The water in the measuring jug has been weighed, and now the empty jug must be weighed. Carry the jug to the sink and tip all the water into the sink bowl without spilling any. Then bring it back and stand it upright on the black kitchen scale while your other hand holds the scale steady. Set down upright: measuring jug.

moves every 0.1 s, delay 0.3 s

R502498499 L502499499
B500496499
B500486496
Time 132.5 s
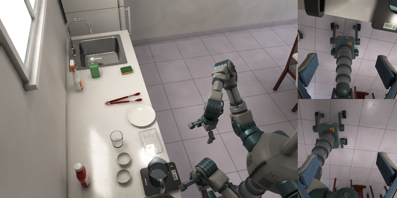C549 R571761412500600500465501594096e603714486 L554771345500600499465500594096e609730289

B500473492
B501460488
B501448485
B500441483
R498501510 L498498509 B500437482
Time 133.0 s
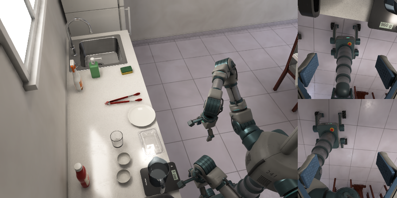C549 R570761418500600501466499594096e602714492 L552771351499600501466499594096e606730295

B500438481
B500441482
B500448484
B500457486
B500468489
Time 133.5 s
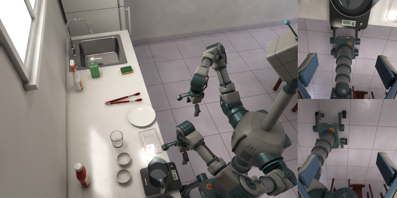C549 R560762460501600499473501596096e599716527 L537771394500600499473501596096e589730330

B500479493
hold
hold
hold
hold
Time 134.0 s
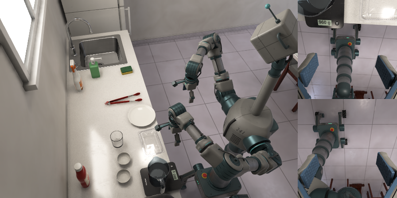C549 R557762481501600499477501597096e598713547 L532771416500600499476501597096e581730350

hold
hold
hold
hold
hold
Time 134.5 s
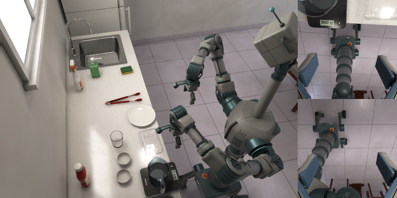C549 R558761477500600500476500597096e598713547 L532771413499600500476500597096e581730351

hold
R500500497500499501460 L503502493500500502460 B500500500
R498503497499498503460 L504507489500500503460
R494507497497496506460 L505514482499500506460
R490510497496493509460 L506520476499500508460
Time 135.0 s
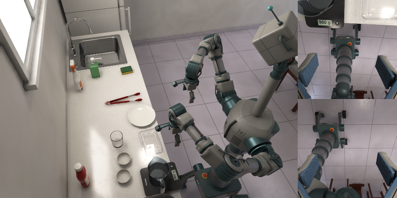C549 R557761480500600499476501597096e598714549 L532771415499600499476501597096e580730352

R487513496495492511460 L508526468499500511466
R485515496495491512460 L509530463498499513500
R484515495495491512470 L509532461498499513500e521512461
R484515495494491513500 L509533461498500513500e523513463
R485516495494491513500 L509533460498500513500
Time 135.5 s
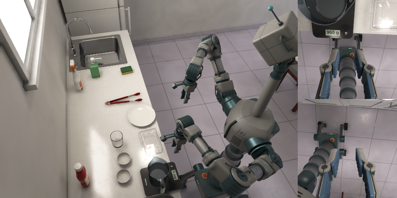C549 R552767479489599493467503595030e597719553 L534780404486599498476499597028e585733339

R485516496494490513500 L509532461498499513500
R485515495494490513500 L509532461498499513500
R485515495494491512500 L509532462498500513500
R487513496495492511500 L508528466498500512500
R489511496496493510500 L507523471498500510500
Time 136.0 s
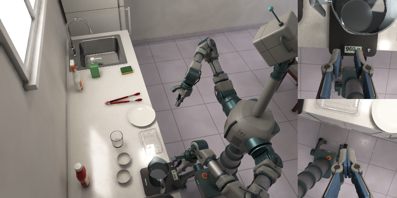C549 R542777476467592477449503586000e595730560 L538800381460591494476496597025e598742318

R493508497497495507500 L505515480498500507500e516513487
R496504498498497505500 L504509487499499504500e510506493
L502503494
R501499500
R501499500500500500500
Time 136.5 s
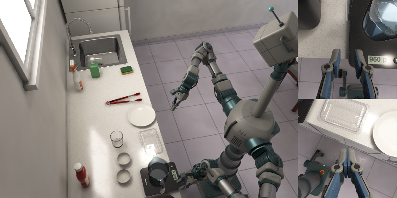C549 R535784474456583465438500579000e593742566 L541813367444582491477495597025e611754304

hold
hold
hold
R502497500 L502498500
L502497500
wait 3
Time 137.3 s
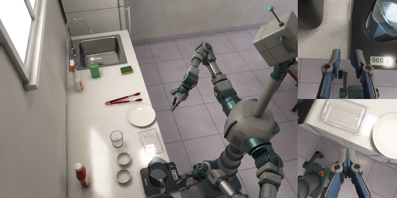C549 R535784474455582465438500578000e593743567 L541814366444582491476495597025e613754304

L497500498
L491502498
L482504497
L474505496500500501500
L471506495
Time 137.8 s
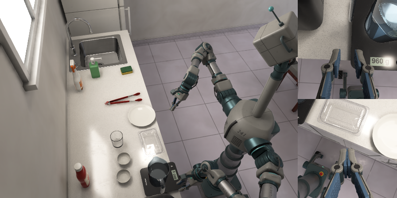C549 R535784475455582465438500578000e593743567 L540814365444582491476495597025e613754304

L472505495
R502498500 L475502495e488499507
L479500495
L482499495
L483499496
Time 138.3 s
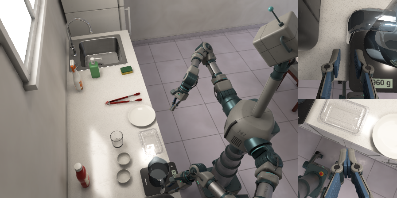C549 R535784475455582465438500578000e593743567 L526817363443582491476495597025e606757307

L486498496
L490498496
L496498498
hold
hold
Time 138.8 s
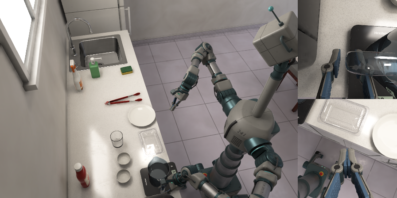C549 R535784475455582465438500578000e593743567 L517818361443582491476495597025e601756310

hold
L501499499500500500475
hold
hold
hold
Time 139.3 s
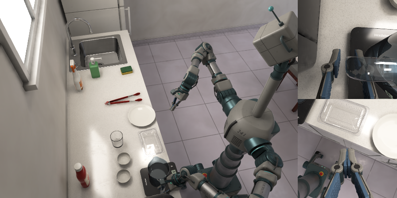C549 R535783475455582465438500578000e593743567 L515817361443582491476495597025e601757310

L501498500
L501495500
L501492500
L501485500501500501500
L501479501
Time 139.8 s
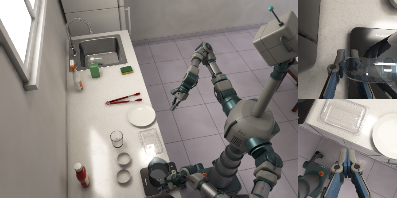C549 R535783475455582465438500578000e593743567 L515818361443582490476495597010e601757310

L503475503504501502500e507490498
L505471504505500502500
L507469505506500501500
L509470506
L509474506
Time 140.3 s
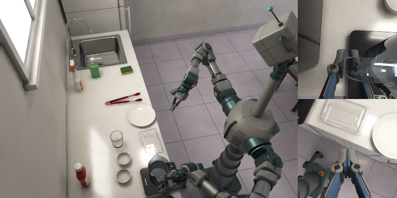C549 R535784475455582465438500578000e593743567 L515810361443581490477496597010e601753311

L509476506
L507482505
L505487503
hold
L503495500
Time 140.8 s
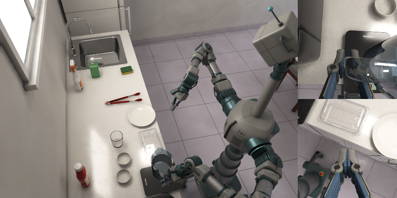C549 R535783475455582465438500578000e593743567 L519799364443582491477494597010e604748310

hold
hold
L502496501504500501500
hold
L503496500504500501500 B500499500
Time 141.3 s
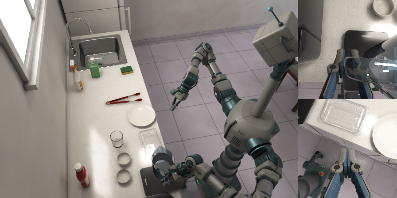C549 R535784475455582465438500578000e593743567 L519796365443582491477494597010e605747311

B500496500
B500492500
L502496502 B501488500
B501484500
B501479500
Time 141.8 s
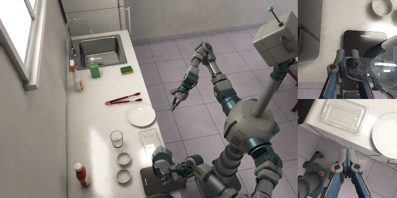C549 R535783475455582465438499578000e593743567 L519796365443582493477492597010e605747311

B501475499
B502471499
L501495504503500501500 B502468500
L501496502 B502464500
B502460499
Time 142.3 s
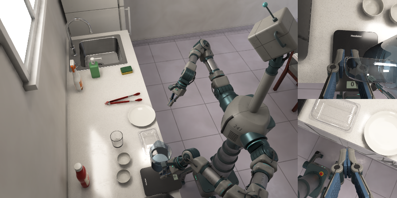C549 R532783484455582465438499578000e590744577 L517796374443582493477492597010e602747320

B503457499
B503454499
B503450499
B502446499
B503444499
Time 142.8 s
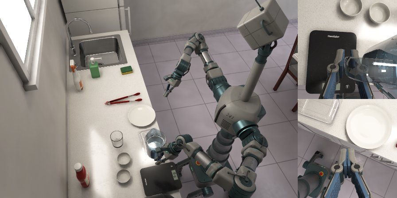C549 R526783506455582465438499579000e585744596 L510796396442581493477492597010e596747340

B503441499
B503439499
B503436499
B504434499
B504432499
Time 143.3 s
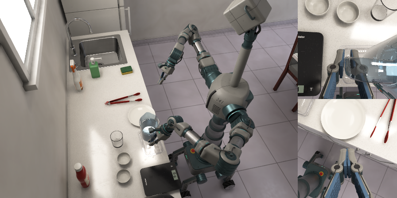C549 R518783535455582465438500579000e577744625 L501796426442581493478492597010e587747368

B504430499
B504428499
B504428499
B504426499
B504425499
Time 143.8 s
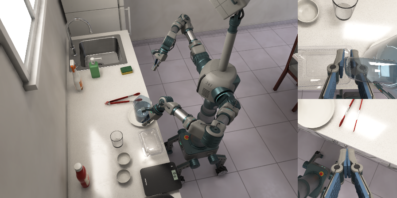C549 R507783571455582465439500579000e568744660 L491796462442581494478492597010e577747403

B504424499
B504424499
B504424498
B504424498
B504424499
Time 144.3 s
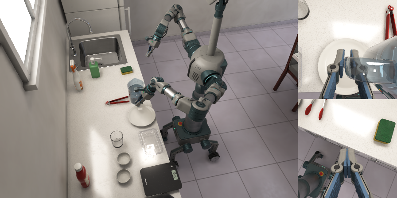C549 R497783610455582465439500579000e557743698 L479796501442581494478492597010e565747441

B504425499
B504426499
B504427499
B504428499
B504429499
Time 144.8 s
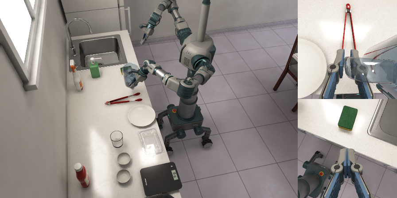C549 R486784651454582466439500580000e547743738 L468796542442581494479492597010e554747481

B504430499
B504432499
B503435499
B503438499
B503439499
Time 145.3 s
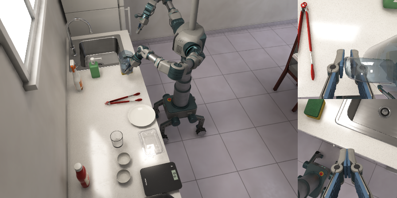C549 R475784689454582466440500580000e537743776 L457796580442582494479492598010e543747519

B503442499
B503445499
B503448499
B503452499
B503455499
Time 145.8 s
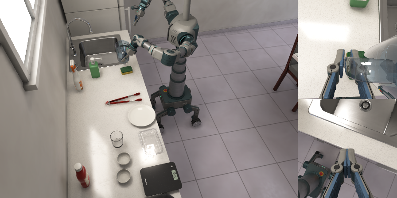C549 R467784722454582466440500580000e528743809 L448796613442582494480492598010e534748552

B502458499
B502461500
B502465500
B502469499
B501473499
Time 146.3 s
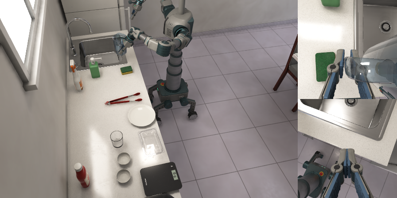C549 R461784746454582466440500580000e522743834 L442796637442582495480492598010e527748577

B501476500
B501480500
B501485500
B501490500
B500494500
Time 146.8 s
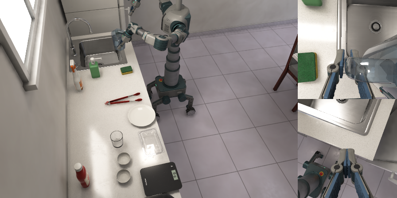C549 R457784761454582466440500580000e518743850 L438796652442582494480492598010e522748593

hold
hold
hold
hold
hold
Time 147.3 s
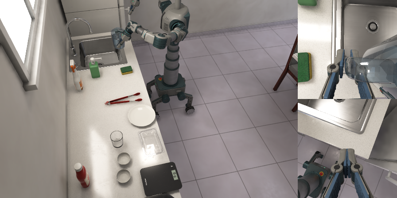C549 R456784765454582466440500580000e517742855 L437796656442582495480492598010e521748598

hold
hold
hold
hold
hold
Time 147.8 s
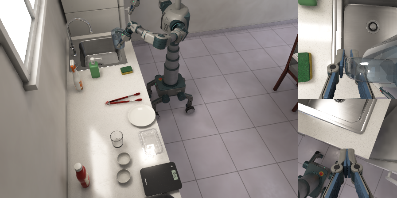C549 R456784765454582466440500580000e517743855 L437796656442582495480492598010e521748598

L499498498502501500500
L495500495501502500500
L489502491500503500500
L483503487498503500500
L478504484495504500500
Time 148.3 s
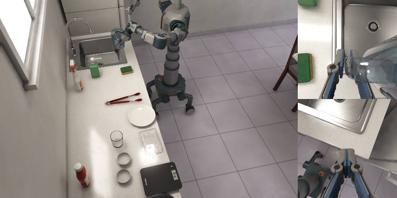C549 R456783765454582466440500580000e517743855 L436797655443582494481493598010e520748598

L474504482493506500500
L472504481492506500500e484500513
L471504481492506500500e483501514
L471503483492506500500
L472502484492506500500
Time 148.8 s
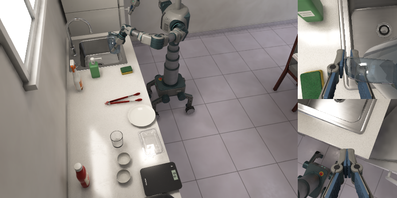C549 R456784765454582466440500580000e517743855 L423801647444582488489507599010e516750601

L475499486492506501500
L479496489492505501500
L487493493492503501500
L493490496491502501500
L498487498492501501500
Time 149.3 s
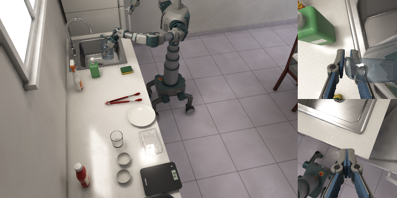C549 R456784765454582466440500580000e517744855 L407804638443579477500527596010e507751608

L501487500492501501500e492492512
L503488501493500500500
L503489503494500500500
L503489503494500500500
L503490503493500501500
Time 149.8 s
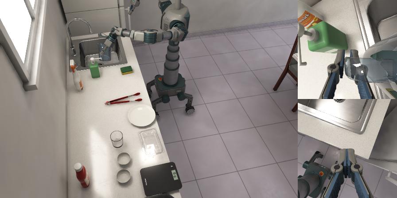C549 R456783765454582466440500580000e517744855 L403801636441572463502547588010e503749614

L503490502494500501500
L502490503494500500500
L502491504493500500500
L503492505493500500500
L503493505494500500500
